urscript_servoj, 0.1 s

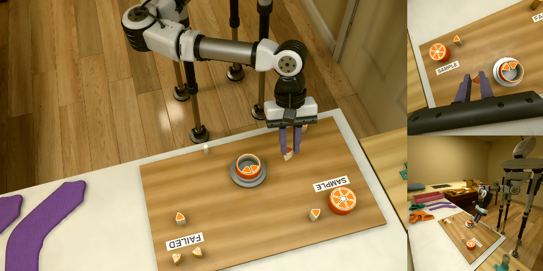R joints 69 87 -86 119 -117 84 67, 763 -106 115, 45 -15 -88, -30 -95 1, 19. Torso joints 577. Camera 1145 -407 963, -50 13 -85, 37 92 -8
servoj([1.2028, 1.5174, -1.5024, 2.0693, -2.0466, 1.4641, 1.1715])
rq_move(212)
set_torso([0.577])

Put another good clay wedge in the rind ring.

servoj([1.3440, 1.5088, -1.4977, 2.0817, -2.0150, 1.4014, 1.0185])
rq_move(219)
